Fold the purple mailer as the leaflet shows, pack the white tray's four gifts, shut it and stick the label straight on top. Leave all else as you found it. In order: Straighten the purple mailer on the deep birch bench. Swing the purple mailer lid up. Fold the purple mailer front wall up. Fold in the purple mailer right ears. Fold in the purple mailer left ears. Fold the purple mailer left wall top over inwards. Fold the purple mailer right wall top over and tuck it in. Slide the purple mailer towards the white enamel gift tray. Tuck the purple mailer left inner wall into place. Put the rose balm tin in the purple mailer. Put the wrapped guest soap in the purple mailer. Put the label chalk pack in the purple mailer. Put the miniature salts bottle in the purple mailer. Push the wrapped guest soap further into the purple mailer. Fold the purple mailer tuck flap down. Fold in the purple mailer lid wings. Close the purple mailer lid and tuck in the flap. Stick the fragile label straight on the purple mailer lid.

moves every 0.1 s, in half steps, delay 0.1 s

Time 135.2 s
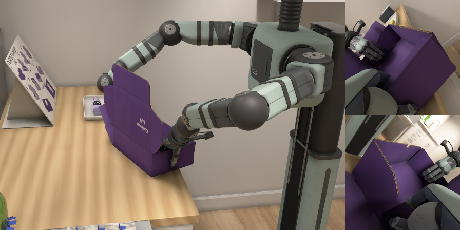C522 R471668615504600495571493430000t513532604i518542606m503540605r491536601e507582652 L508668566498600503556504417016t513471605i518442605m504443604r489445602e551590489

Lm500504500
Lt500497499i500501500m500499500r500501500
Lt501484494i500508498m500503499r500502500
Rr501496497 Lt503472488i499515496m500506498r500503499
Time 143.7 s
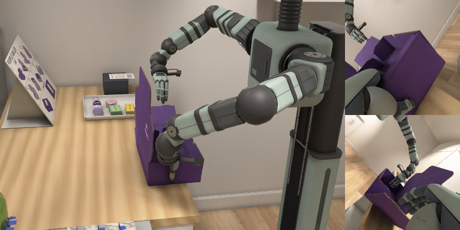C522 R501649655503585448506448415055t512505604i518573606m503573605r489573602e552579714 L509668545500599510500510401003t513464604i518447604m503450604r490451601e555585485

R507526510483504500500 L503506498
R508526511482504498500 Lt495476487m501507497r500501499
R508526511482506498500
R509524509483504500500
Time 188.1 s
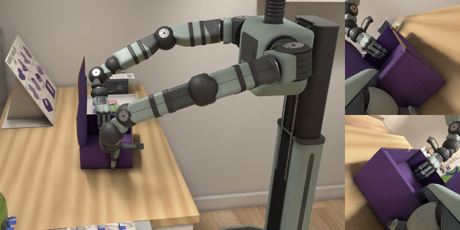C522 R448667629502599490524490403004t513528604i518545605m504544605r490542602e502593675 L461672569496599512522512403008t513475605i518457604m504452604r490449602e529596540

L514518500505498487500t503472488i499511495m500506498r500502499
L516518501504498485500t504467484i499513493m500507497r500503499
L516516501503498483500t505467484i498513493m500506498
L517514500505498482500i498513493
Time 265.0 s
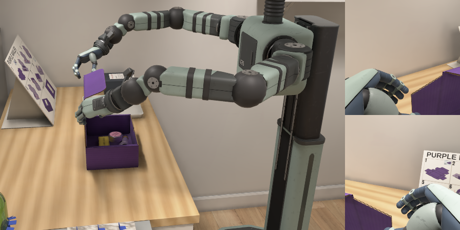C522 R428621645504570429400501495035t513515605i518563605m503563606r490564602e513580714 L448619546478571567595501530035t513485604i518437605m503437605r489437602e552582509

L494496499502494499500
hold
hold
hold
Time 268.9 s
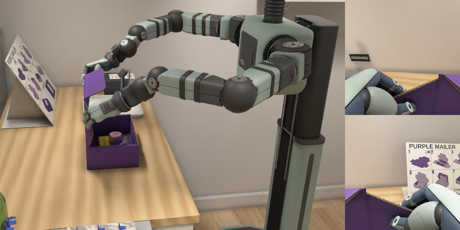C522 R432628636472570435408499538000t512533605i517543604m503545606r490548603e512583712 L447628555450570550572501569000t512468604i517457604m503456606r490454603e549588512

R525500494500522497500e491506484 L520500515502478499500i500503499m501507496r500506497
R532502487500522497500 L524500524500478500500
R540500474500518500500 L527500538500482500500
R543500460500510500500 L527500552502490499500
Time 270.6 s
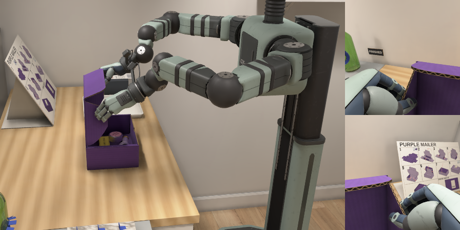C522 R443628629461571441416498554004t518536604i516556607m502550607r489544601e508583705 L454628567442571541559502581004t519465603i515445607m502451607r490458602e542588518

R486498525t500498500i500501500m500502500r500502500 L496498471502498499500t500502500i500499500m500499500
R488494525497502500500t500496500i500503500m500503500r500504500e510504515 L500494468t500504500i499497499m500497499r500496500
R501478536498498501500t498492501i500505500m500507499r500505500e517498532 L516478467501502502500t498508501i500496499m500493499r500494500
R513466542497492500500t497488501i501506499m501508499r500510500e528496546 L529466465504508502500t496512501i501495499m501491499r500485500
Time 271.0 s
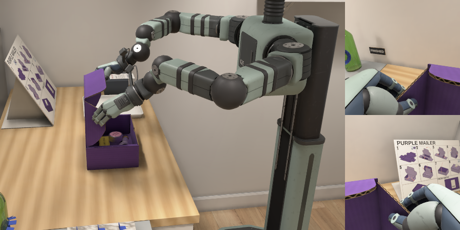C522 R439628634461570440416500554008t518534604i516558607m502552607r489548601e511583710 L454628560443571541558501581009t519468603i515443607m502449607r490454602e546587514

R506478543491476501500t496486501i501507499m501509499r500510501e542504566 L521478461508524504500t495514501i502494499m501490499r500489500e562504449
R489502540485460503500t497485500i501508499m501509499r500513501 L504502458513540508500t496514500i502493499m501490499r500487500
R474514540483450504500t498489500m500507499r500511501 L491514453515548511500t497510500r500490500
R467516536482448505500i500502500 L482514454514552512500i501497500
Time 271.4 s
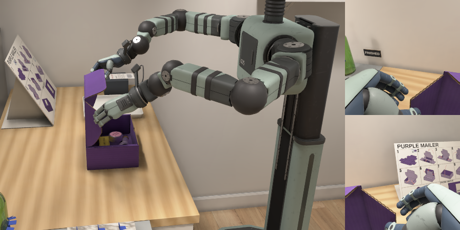C522 R439625642474565429407502536034t514518605i517566606m503563606r489560602e520585722 L457625552450565556574498568034t514483604i517436605m503437605r490440602e560589504

R461520525482450505500i500499500 L472518461514552512500
R456520514482452505500i500498500 L464522469514550512500
R452520502483454504500 L456522480514546510500
R452520495483456504500 L454520486514542510500
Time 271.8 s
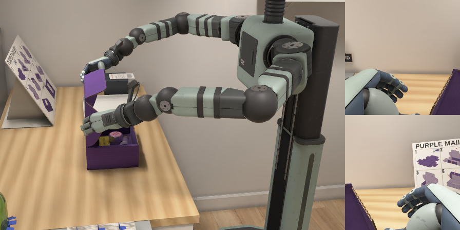C522 R431629647500555417400500500040t513514605i517566606m503566605r489566602e516589718 L451628545470556577593500536040t513487604i517434605m503435605r490434602e556592507

R465512493488468504500 L465512493510532508500
R486506498 L486504498
R501496502498496501500
hold
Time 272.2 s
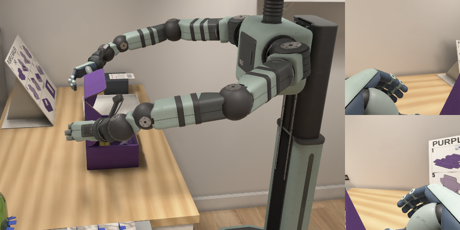C522 R425631646516550415402498481040t513514605i517566605m503566605r489566602e511592709 L444631544483550585598502519040t513487604i517434605m503435605r489434602e548594513

hold
L500500500500500500500
hold
hold
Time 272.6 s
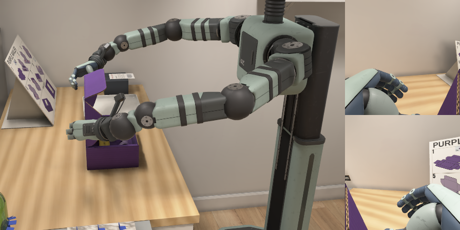C522 R425631646515550415402498481040t513514605i517566605m503566605r489566602e511592708 L445631544483550585598502519040t513487604i517434605m503435605r489434602e548594513

R508498484t500496500i500503500m500503500r500504500 L503498518t500503500i500497500m500497500r500497500
R514498468500500503500t500493500i500506500m500506500r500507500 L503496535500500503500t500507500i500494500m500493500r500493500
R516498460t500493500i500507500m500507500r500507500 L501498543t500507500i500493500m500493500r500493500
R517498461 L501500543
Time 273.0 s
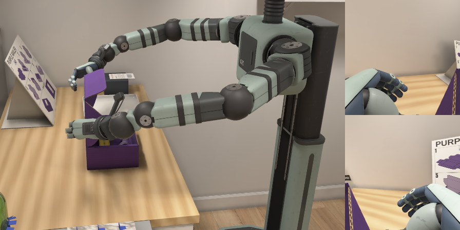C522 R427631641515550415402497481048t513509605i517570606m503570605r489571603e511592708 L444630549482550585598503519048t513491605i517430605m503430605r489430602e548594514

R521498463t500497500m500502500 L506500543
R527498469 L513498540
R535498473 L521498537t500501500
R539498475t500499500 L525498536
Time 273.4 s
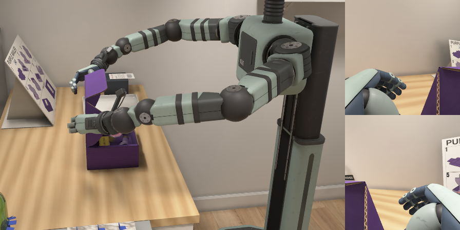C522 R431631634515550415402497481054t512506605i517573606m503573605r489573602e512592710 L445631557482550585598503519054t512494604i517427605m503427605r489427602e549595513

R534498471 L522498538
R526498467 L512498541t502502500
R514500461t502499500 L500500542
R507500458t503499500 L490500541t503501500
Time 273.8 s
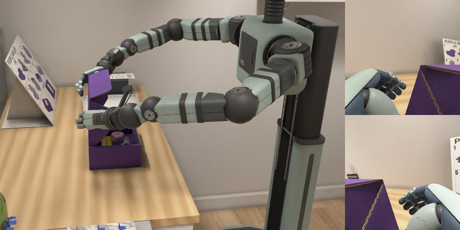C522 R436631628515550415402496481055t511506604i517573606m503573605r489573602e512592711 L448631565482550585598504519055t511494604i517427605m503427605r489427602e550596512

R502498457 L486500542t504501500
R498498460 L484498536
R499498474t503500500 L492498523
L499498508
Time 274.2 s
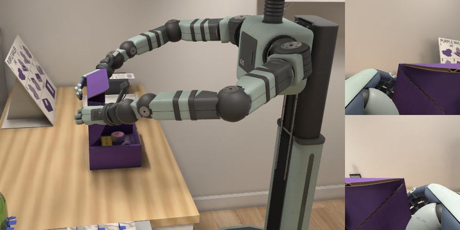C522 R436631619515550415402497480056t512504604i517573606m503573605r489573602e510592706 L445631573482550585598503518056t513496604i517427605m503427605r489427602e545596516

R502498499501502502500 Lt502499501
Rt502501500
Lt501498500
Rt501501500i500499500m500498500r500499500 L501498502t500501500i500502500m500502500r500502500
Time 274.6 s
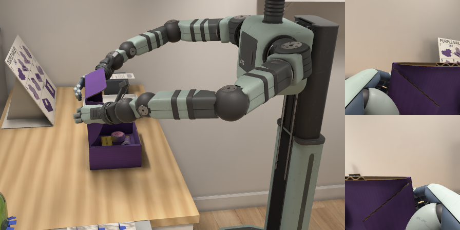C522 R436631619514550415402496481056t513505604i517573606m503573605r489573602e510592706 L445631573482550585598503519056t514496605i517427605m503427605r489427602e545596516

R505498497499500498500t500501500i500496500m500495500r500495500 L502498503t499501500i500505500m500505500r500506500
R507498495
R508498494500500497500i500496500m500495500r500495500 L505498504500500497500i500505500m500505500r500505500
R508498494i500495500r500496500 L505498504t500496500i500501500m501500500r500504500
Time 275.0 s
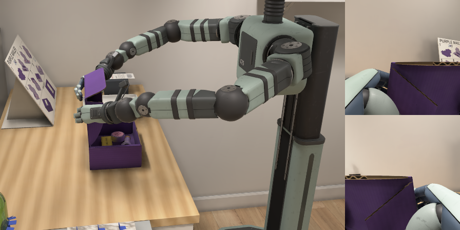C522 R437631618515550415402498481051t512505604i517569606m503568605r489569602e510592706 L445631573483550585598503519053t512497605i517432605m503432605r489432602e545596516

R508498494500502497500t501509500i500497499r500496500 L505498504500500497500t501492500i500502500m501500500
R511498495500502500500 L506498505500500500500t501491500i500503500m500501500
R522502497498500514500t501510500i500498500m500498500r500496500 L520502511498500514500t501492500i500504500m500503500r500503500
R537506496494500529500t501508500i500495500m500497500r500495500e520532525 L535506515495500528500t501493500i500505500m500504500r500504500
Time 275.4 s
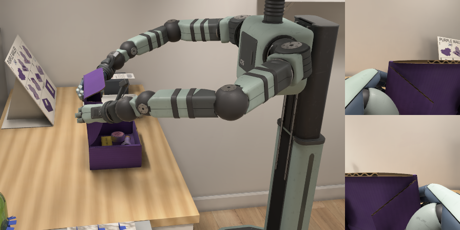C522 R439631617513550414402495481042t512511604i517567605m503566605r489565603e511593708 L447631575482550585598505518045t512491605i517434605m504433605r489435602e547596515

R545510498492500537500t501507500i500493500m500496500r501498499e525540529 L543510516494500536500t501493499i500506499m500504499
R543510502492500537500t501509499i500493499m500495499r501497499e523538523 L542510514493500539500t501492499i500507499m500505499r500501500
R537514503492500537500t500510498i500494499m500495499 L535514512493500539500t501491499i500507499m500505499r500501500
R535518505492500537500t500507499r500499500 L533518509493500539500t500491499i500507499m500505500r500501500
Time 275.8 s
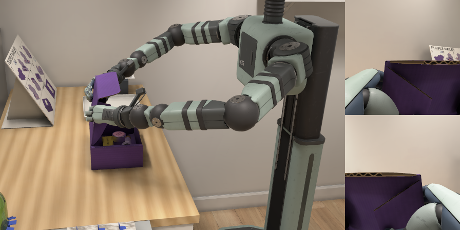C522 R446633617502548412406471482033t513516604i517563605m503562605r490562602e516600714 L453633577470548582594529517036t513486604i517438605m504438604r489437602e554603511

R532522504492500537500t499502500i500497500 L532522507495500538500t500491499i500507499m500504500
R531524505492500537500t499499500i500498500m500499500 L529524506495500538500t499495499
R528526505492500537500t499498500i500499500 L528526505492500537500t499499500i500504500
R525528504492500537500 L525528504492500537500t499502500i500502500
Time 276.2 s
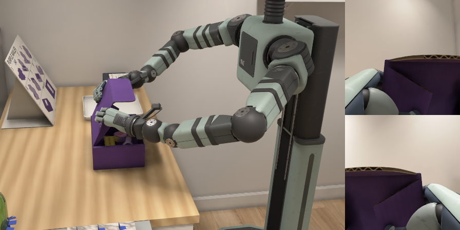C522 R452637619489542410418445485031t513518604i517562605m503561605r490561602e519608714 L459637578457542580582555516028t513481604i517440605m504441605r489438602e558611512

R524530503492500537500t500499500 L525532504494500536500t499503501m500501500
R521530502494500536500i500499500m500500501 L522532504494500533500
R516520501496500522500t500499500 L515522504496500522500t500502500i500501500
Lm500501500
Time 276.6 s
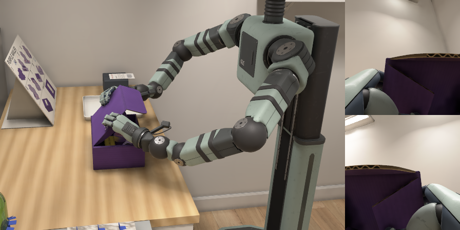C522 R456643619479533408435425488034t512516604i517562605m503562606r490561602e521616710 L463642579447534578566574512032t512485604i518440605m504440605r489438602e559619516

Rm500499499
Lt501500500
Ri500499500 Li500501500
R502498503 Lt501497500i500503499
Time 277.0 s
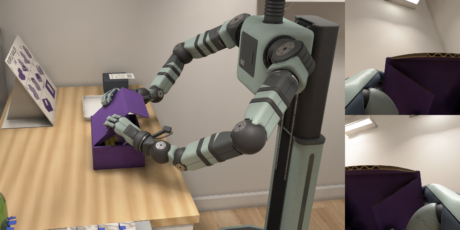C522 R456643619479533408436425488035t512515604i517562605m503562605r490562602e521617710 L464642579447533578564576512034t512486604i518439605m504440605r489438602e559619516

R508488529i500499500m500500501 Lt502487498i500509498m500504499r500501500
R515474560504502499500i500501500 Lt503475494i499515496m500508497r500503500
R521458578515506494500t500499500m500501500r500501500e536442580 L502500503t503474493i499516496m500509497
R525446578527510486500r500502500 L505500504t502479493i499519494m500512496r500503499e505508504
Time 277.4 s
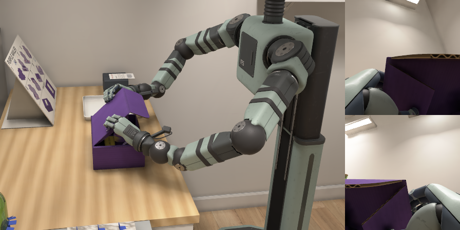C522 R458639630478538410434427486036t512514604i517563605m503562606r490562602e525609720 L463642579447533578564576512011t514469601i517446604m504445604r489441602e559619516

R528438564538514481500t500498500i500502500m500502500 L507502503500498500500t500490497i500516495m500511497r500503499e506506501
R529436548545518478500t501495500i500505500m500506500r500506500 Lt499501501i500508499m500505500r500502500e501506502
R527434520549518475500t501492500i500509500m500509499r500509500 Lt499504502i500504500m500502501r500500501
R525434494550518474500t501490500i500511500m500511499r500512500 Lt499506502i500501500
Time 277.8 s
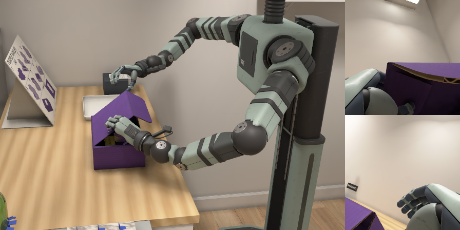C522 R464626641476566429421444475046t512510604i517568605m503568606r490568602e536591735 L464643579446533577564576513006t513469602i518451604m503449604r490443602e560620516

R522440475550518477500t500489501i500511500m500511500r500512500 Lt499507502i500499500m500501500
R519446467548518478500t500491500i500509500m500509500r500509500 Lt499507501i500499500m500500499
R518462453547516477500t500495500i500505500e408418418 L503500500t500505501i500499501m500499500
R522480438547518477500e390398372 Li500499500
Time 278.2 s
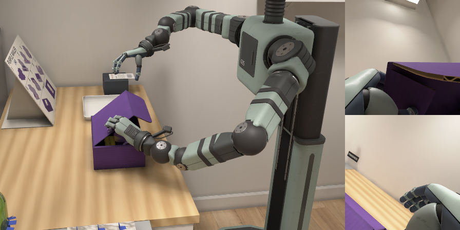C522 R468616634482589457410468471068t512499604i518580605m503580605r490580602e524577726 L464643579446533577564576513017t512478604i518448605m503447604r489442602e560620516

R525508421547520479500r500501500e394404335
R530532408543518482500e415414310 Lt501501500
R534548403539516482500e448420302 Lm500501500
R532552404536516482500e482426297
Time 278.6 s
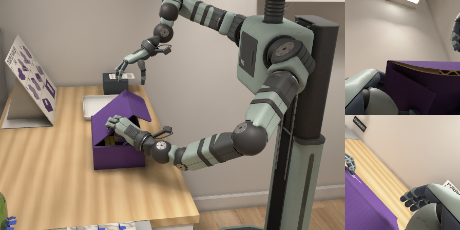C522 R474621616492599488403489476070t512498604i518580605m503580605r490581602e507558690 L464643579446533578564575513021t512480604i518446605m503446605r489442602e560620516

R523536432525512487500e502452354 Lt501500500i500501500m500501500
R512516472
R504504499502500499500 Li500501500
hold
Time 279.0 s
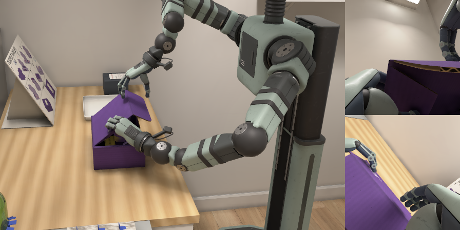C522 R476626608497600500402497481070t512498604i518580605m503580605r490581602e507552671 L464643579446533577564576513023t512481604i518445605m503445606r489442602e560620516

hold
R504508499499500506500 L500500500500500503500
R504516499497500510500e500500490 L500500500499500506500t501495499i500504499m500503499
R504520502498500511500e502496486 L500500500499500506500t501489498i499507498m500504498r500501500
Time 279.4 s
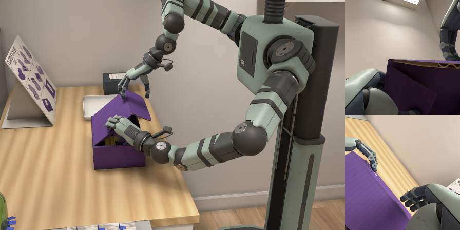C522 R477628607494600499402494481070t512498604i518580605m503580605r490581602e507552670 L464643579445532578563577513023t513481604i518445605m503445606r489442602e560621517

R502518503498500511500e501498484 L500498500499500506500t501483496i499510497m500506498r500502500
R501522502498500511500 L499500498497500507500i499510497m500506498
R500524500497500510500 L499500498497500507500t500490497i500511497m500507498r500502500
R496526501497500507500 L500500497499500506500i500511497m500508498r500502499
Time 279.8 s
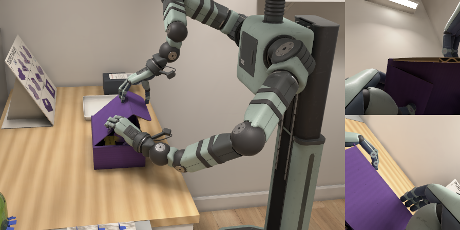C522 R476632608486599497403486481070t512498604i518581605m503580605r490581602e507552667 L463643579444530577559580511006t514469602i517450604m503450604r489444602e559622518

R490528500499500506500 L500500497499500506500t499496499
R489528498498500511500 Lt499494498r500502500
R488524496497500517500 Lt499492498i499507498r500501500
R483522497496500515500 Lt499491498m501504499
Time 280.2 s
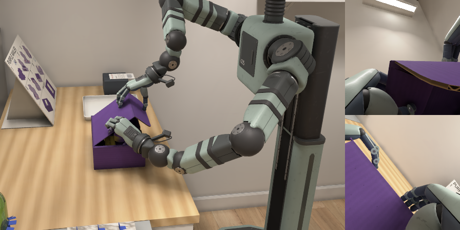C522 R473638607478597496404478481072t512497604i518581605m503581605r490581602e506556664 L463643579444529577558581511004t513470603i518453604m503453604r490446602e559622519

R480520497497500510500t500502501m501500501 L499498498t500490497m501505498r500501500
R487514499499500506500 Lt500492498
Rt500503501 Lt500494498i500506498m500504498
Rm500499500 Li500505498
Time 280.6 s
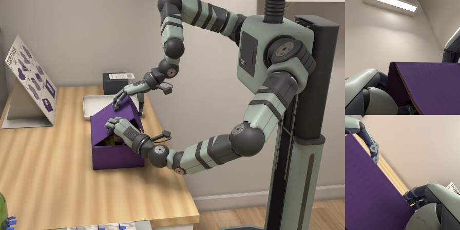C522 R470640606473596495406473482072t512497605i518581605m504581606r490581602e505559662 L463643579444529577558581511004t512471603i517454604m504453604r490447602e559622519

Ri500498501m499500500r500499500
Rt500506501i500496501m500499500r500496500
Rt500508501i500495501m500498500r500495500
R500500503t500507501 Lt500496499i500502499m500502499
R498500504500500497500r500499500 Lt500499500i500499500m500499500
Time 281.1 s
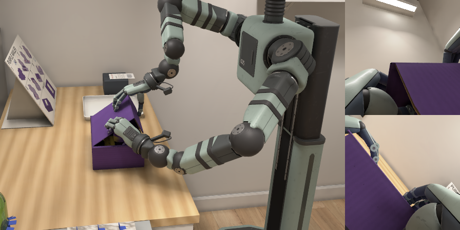C522 R470640606473596495406473482069t513499605i518580606m504581606r490577602e505559662 L463643579444529577558581511005t512471603i517454604m503454604r490447602e559622519

R496500505r500499500 Lt500501500r500499500
R496502505i500496500 Li500499500m500499500
R495502506500500497500 Lt500501500i500499500m500499500r500498500
R495502506m500499500r500499500 Lt500501500i500499500m500498500r500498500
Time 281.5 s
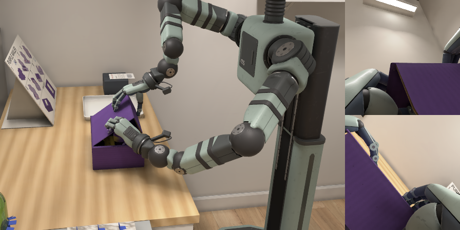C522 R469640606474597495405474481067t513500605i518579605m504580606r490577602e505559664 L463643578444529577557581511009t512474604i517452604m503452604r490446602e559622519

R495502506500500497500t499505500m500498500 L507494493t500503500i500496500m500496500r500495500
R495504506r500499500 L522486472t500503499r500497500
R495504506502500496500t499503500m500501500 L532480455497500500500t501502499r500499500
R492506503503500493500t499501500i500499500m500501500 L535476449490500497500r500502500
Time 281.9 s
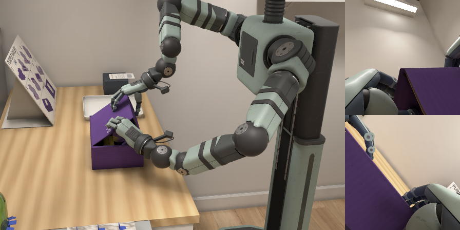C522 R468641607476597496405476481067t513500605i518578605m504580605r490576602e505559665 L468640571444531577558581510017t512479603i517449604m503448604r490443602e562619514

R492510503 L525470448480502492500
R492516503t499501500 L511468450465504485500t500499500i500497500m500497500r500501500
R495518503t499501500i500500501m500501500 L503466452456506482500t500499501i500496501m500496501r500499500e525416453
R501518504498500504500 L499468454452506480500i500496501
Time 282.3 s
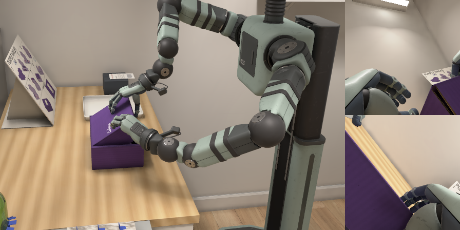C522 R467643606477597496405477481071t513496604i518580605m504581605r490576602e504561665 L470635562449551569565576492019t512478603i517446605m503446605r490444602e569604503

R505514504497500507500i500499500 L500472461451504479500m500498501
R506512505497500507500t499505501 L501478477449504480500
R506514505499500506500t499507501i500496500m500499500 L502490496450506481500i500499500m500499500
R506514505499500506500i500497500 L502498510452506480500t500501500
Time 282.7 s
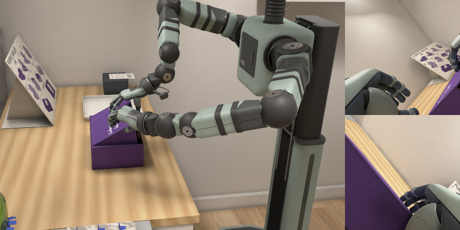C522 R468646607472596494406471481072t513497604i518580605m504581605r490577602e504563663 L470632555462581544574555463021t512477604i518444605m503444605r489443602e570589499

R506514505499500506500t499505501 L501502519452504480500
R508512504499500506500t499504501 L502504520451504479500
R508512504499500506500i500498501 L503502518461504483500e461468518
R508512504497500507500t499503500 L501500509480502492500
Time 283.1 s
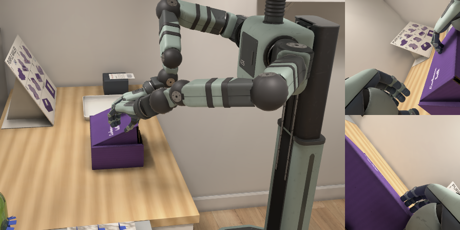C522 R468648607467594494408467481072t513497605i518581605m504581605r490577602e504565661 L471633558473594520579533448022t512478604i518443605m503444605r489443602e563580502

R508510504t499505500i499497500 L502500503
Rt500509501i499494501m500498500
hold
R503502505500500500500t500507501i500495501
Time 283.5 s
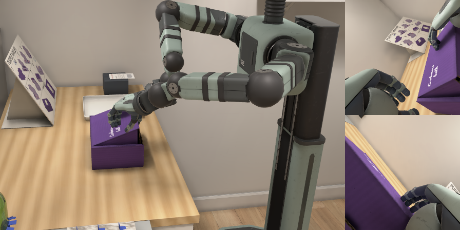C522 R469649607465593493408464481070t512498605i517581605m504582605r490577602e504566660 L471633557474595517579531447022t512478604i518443605m503444605r489443602e562580503

Rt500504500i500496500
hold
R506502505500502497500t500502500i500498500m500499500r500499500 Lt500497500i500503500m500504500r500502501
R510502508501504494500t500500501i500500501m500501500r500499500 Lt500496500i500505500m500505500r500504501
